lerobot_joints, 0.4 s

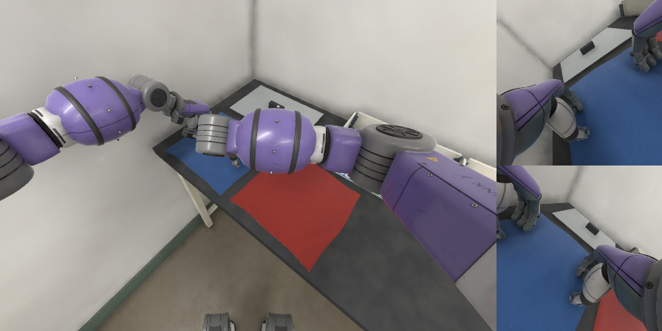R joints 94 10 -88 92 30 -103 110, 521 19 16, 1 -1 -100, 85 -53 1, 36, tips 15 21 125, 21 73 125, 4 72 125, -13 73 122. L joints 96 40 -81 75 77 -43 -4, 633 150 16, 1 -1 -100, -79 62 -1, 36, tips 15 -21 124, 21 -72 125, 4 -72 125, -13 -73 122. Torso joints 399. Base. Head 0 54. Camera 170 0 468, 58 0 -81, 0 -100 0
{"right_j1.pos": 93.7, "right_j2.pos": 10.1, "right_j3.pos": -87.9, "right_j4.pos": 92.0, "right_j5.pos": 30.1, "right_j6.pos": -102.8, "right_j7.pos": 109.9, "right_grip.pos": 38, "right_thumb_x.pos": 14.7, "right_thumb_y.pos": 21.2, "right_thumb_z.pos": 124.7, "right_index_x.pos": 20.9, "right_index_y.pos": 72.7, "right_index_z.pos": 125.2, "right_middle_x.pos": 4.4, "right_middle_y.pos": 72.3, "right_middle_z.pos": 125.1, "right_ring_x.pos": -12.7, "right_ring_y.pos": 72.9, "right_ring_z.pos": 121.7, "left_j1.pos": 96.1, "left_j2.pos": 39.6, "left_j3.pos": -80.8, "left_j4.pos": 75.1, "left_j5.pos": 77.3, "left_j6.pos": -42.8, "left_j7.pos": -4.0, "left_grip.pos": 38, "left_thumb_x.pos": 15.3, "left_thumb_y.pos": -21.1, "left_thumb_z.pos": 124.4, "left_index_x.pos": 21.3, "left_index_y.pos": -72.3, "left_index_z.pos": 125.3, "left_middle_x.pos": 4.3, "left_middle_y.pos": -72.5, "left_middle_z.pos": 125.2, "left_ring_x.pos": -12.9, "left_ring_y.pos": -73.2, "left_ring_z.pos": 122.0, "t1.pos": 398.9, "forward.pos": 0.0, "left.pos": 0.0, "turn_left.pos": 0.0, "pan.pos": 0.1, "tilt.pos": 54.4}

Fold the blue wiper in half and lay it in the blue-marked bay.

{"right_j1.pos": 93.2, "right_j2.pos": 10.0, "right_j3.pos": -88.1, "right_j4.pos": 91.4, "right_j5.pos": 29.7, "right_j6.pos": -102.2, "right_j7.pos": 109.8, "right_grip.pos": 38, "right_thumb_x.pos": 14.8, "right_thumb_y.pos": 21.1, "right_thumb_z.pos": 124.7, "right_index_x.pos": 20.9, "right_index_y.pos": 72.8, "right_index_z.pos": 125.2, "right_middle_x.pos": 4.5, "right_middle_y.pos": 72.3, "right_middle_z.pos": 125.0, "right_ring_x.pos": -12.6, "right_ring_y.pos": 72.4, "right_ring_z.pos": 121.7, "left_j1.pos": 95.6, "left_j2.pos": 39.1, "left_j3.pos": -80.8, "left_j4.pos": 74.1, "left_j5.pos": 77.4, "left_j6.pos": -42.3, "left_j7.pos": -4.7, "left_grip.pos": 37, "left_thumb_x.pos": 15.5, "left_thumb_y.pos": -20.9, "left_thumb_z.pos": 124.4, "left_index_x.pos": 21.3, "left_index_y.pos": -72.4, "left_index_z.pos": 125.3, "left_middle_x.pos": 4.5, "left_middle_y.pos": -72.9, "left_middle_z.pos": 125.2, "left_ring_x.pos": -12.8, "left_ring_y.pos": -72.6, "left_ring_z.pos": 121.9, "t1.pos": 398.6, "forward.pos": 0.0, "left.pos": 0.0, "turn_left.pos": 0.0, "pan.pos": 0.0, "tilt.pos": 54.4}
